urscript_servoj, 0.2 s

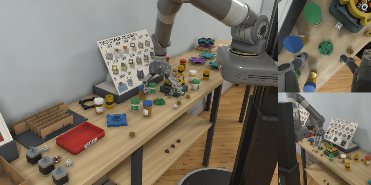R joints -41 60 -58 132 71 55 81, 428 -84 71, 0 0 -100, -100 -7 1, 105, tips 0 -66 176, 30 121 161, 0 63 178, -30 122 159. Torso joints 892. Base. Camera 363 1117 647, 13 -89 -44, -99 -15 1
servoj([-0.7072, 1.0535, -1.0076, 2.3076, 1.2348, 0.9621, 1.4066])
rq_move(79)
set_thumb([0.000, -0.066, 0.176])
set_index([0.030, 0.121, 0.161])
set_middle([0.000, 0.063, 0.178])
set_ring([-0.030, 0.122, 0.159])
set_torso([0.892])
set_base([0.000, 0.000, 0.0000])

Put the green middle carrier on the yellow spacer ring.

servoj([-0.6952, 1.0640, -0.9910, 2.3047, 1.2625, 0.9575, 1.3878])
set_thumb([0.000, -0.066, 0.175])
set_index([0.030, 0.124, 0.158])
set_ring([-0.030, 0.125, 0.156])
set_base([0.000, 0.000, -0.0001])
